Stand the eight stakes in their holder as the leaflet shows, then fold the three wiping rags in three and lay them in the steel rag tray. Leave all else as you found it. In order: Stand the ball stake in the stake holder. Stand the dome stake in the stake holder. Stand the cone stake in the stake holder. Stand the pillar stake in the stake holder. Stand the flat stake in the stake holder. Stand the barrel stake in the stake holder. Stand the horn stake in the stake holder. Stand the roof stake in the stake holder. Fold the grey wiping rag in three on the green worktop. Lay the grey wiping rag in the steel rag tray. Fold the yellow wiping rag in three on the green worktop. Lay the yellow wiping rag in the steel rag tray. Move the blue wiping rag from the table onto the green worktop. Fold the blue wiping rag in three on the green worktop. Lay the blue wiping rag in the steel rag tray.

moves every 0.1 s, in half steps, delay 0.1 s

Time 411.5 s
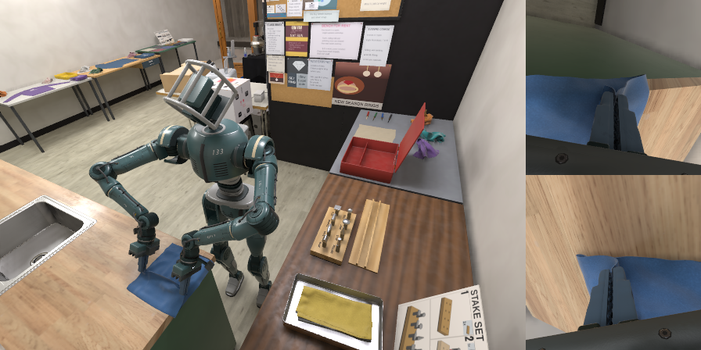C537 R360727393475584452539554575003e319649462 L409727368475584452461446425002e490647387

hold
L500500500
L500500500498500500500
hold
hold
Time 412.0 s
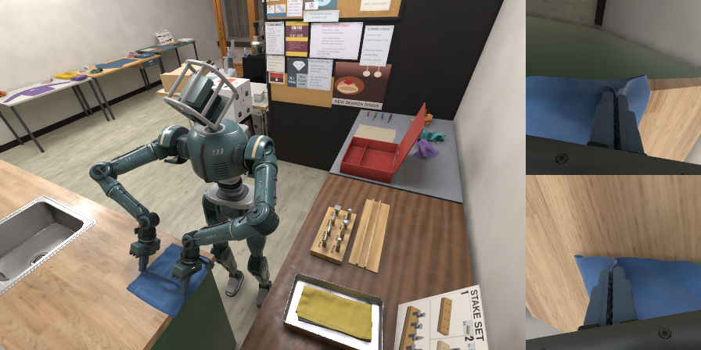C537 R360727394475584452539554574003e318649462 L409727368475584452461446426002e490648387

R500504502499500502500 L502504501498500500500
R503508503497500503500 L502508501
R503510503495500503500 L502510501497500503500e498502500
R501510504 L502510501
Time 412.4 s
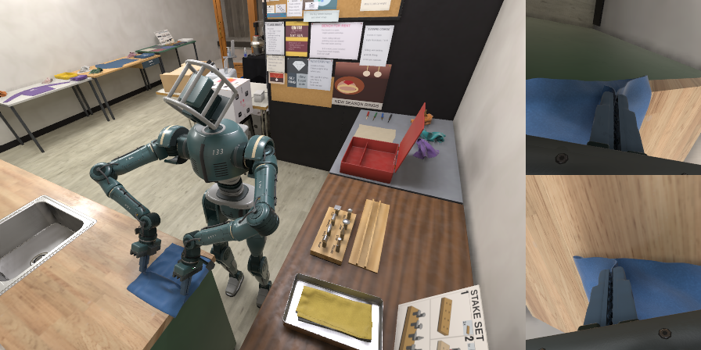C537 R360728394475583451539555574003e319650462 L410728368475583451461445426002e491648387

R501508504498500500500 L502508501498500500500
R501506504
hold
hold
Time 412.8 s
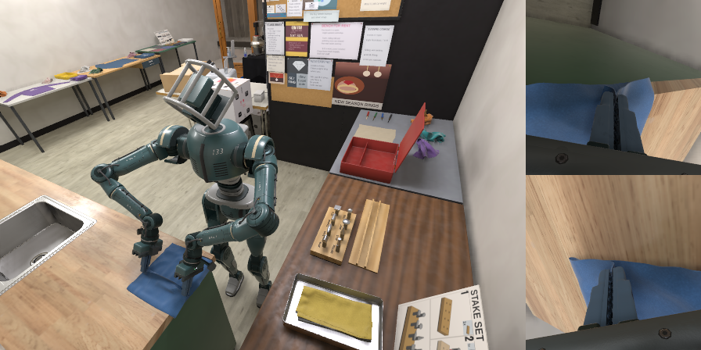C537 R361730395474582449538557573003e319651462 L410730368474582450462443427003e490649387

hold
R500500500500500500536 L500500500500500500533
hold
hold
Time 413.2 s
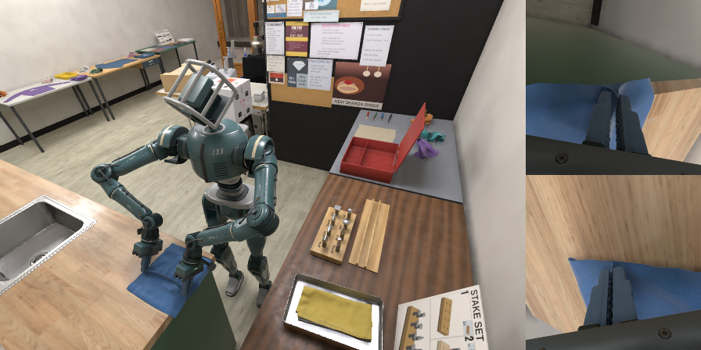C537 R361730395474582449538557573007e319651462 L410730368474582450462443427012e490649387

hold
hold
hold
R500506502
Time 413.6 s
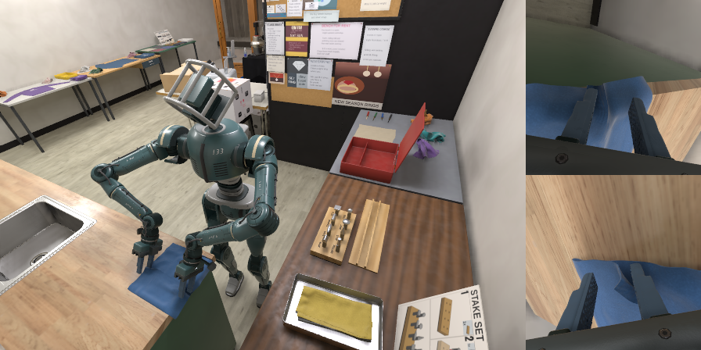C537 R361729395474582449538558572038e319651462 L410729368474582449462443427035e490649387

hold
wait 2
R501506504 L499502502
R502504508 L501500506
R505502513502500500500 L505498511
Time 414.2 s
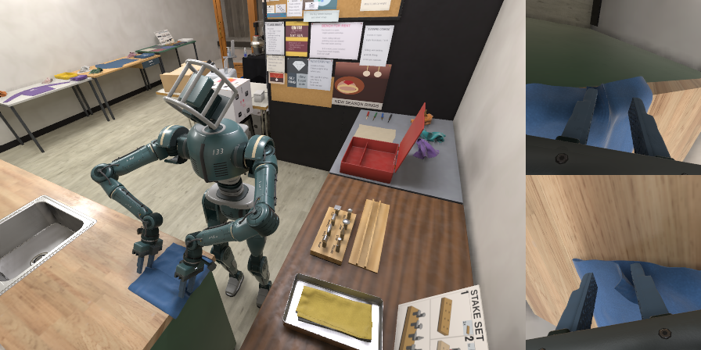C537 R361729395474582449538557572038e319651462 L410729368474582449462443427035e490649387

R509498518 L508494515
R512492522504500499500 L511490518502500500500
R512488524505500497500e498484500 L513486519504498499500
R514484523507500496500e498484500 L515484521505498497500
